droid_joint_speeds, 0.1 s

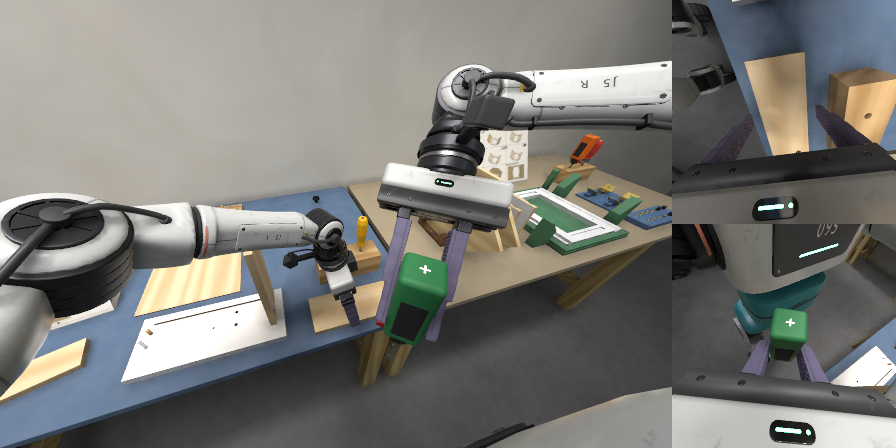R joints 132 56 -122 117 -23 83 88, 248 -140 325, -54 46 -70, 64 77 0, 42. L joints 94 -13 -120 64 -66 53 -24, 452 -151 46, -1 -21 -98, 100 -4 0, 115. Torso joints 387. Base. Camera 152 -26 566, 73 -23 -64, -30 -95 0

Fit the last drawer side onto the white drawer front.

[-0.05, 0.00, 0.02, 0.01, -0.03, -0.02, 0.00, 0.75, -0.37, -0.03, 0.17, -0.20, -0.44, 0.12, 0.10, 0.10, 0.013, 0.000, 0.000, 0.00]
